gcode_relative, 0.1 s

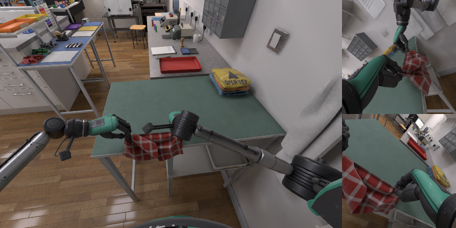R 428 -73 959, 8 -1 -100, 100 -4 8, 0, tips 17 43 123, 22 57 126, 4 55 125, -13 50 122, -27 51 110. L 429 121 962, 12 -46 -88, -22 85 -48, 0, tips 16 -48 121, 22 -57 126, 4 -55 125, -13 -51 122, -27 -52 109. Base. Head -8 45. Camera 92 -11 1423, 68 -10 -72, -14 -99 0

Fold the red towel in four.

T1 G91 G1 X6.1 Y3.6 Z-4.8 A0.0 B0.7 C0.5 S0.0
T2 G91 G1 X6.0 Y3.7 Z-4.8
